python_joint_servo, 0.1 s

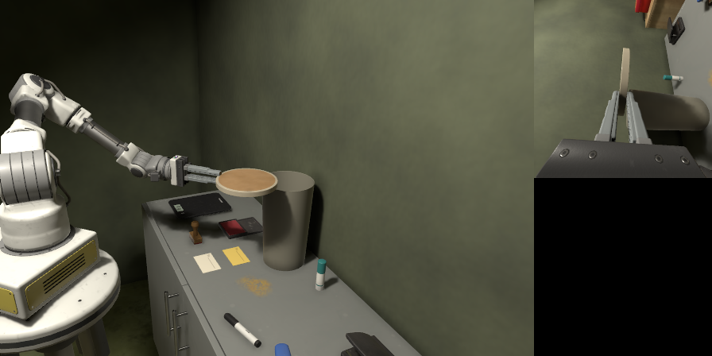R joints -46 71 -55 119 -59 44 65, 422 -244 316, 2 -100 0, 0 0 -100, 13. Torso joints 416. Camera -599 -723 783, 88 28 -38, 32 -95 3
arm.servo_j([-0.795, 1.232, -0.960, 2.079, -1.027, 0.770, 1.136])
arm.gripper.move(0.013)
torso.move(0.416)

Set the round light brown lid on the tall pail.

arm.servo_j([-0.671, 1.276, -0.953, 1.903, -1.018, 0.792, 1.065])
arm.gripper.move(0.000)
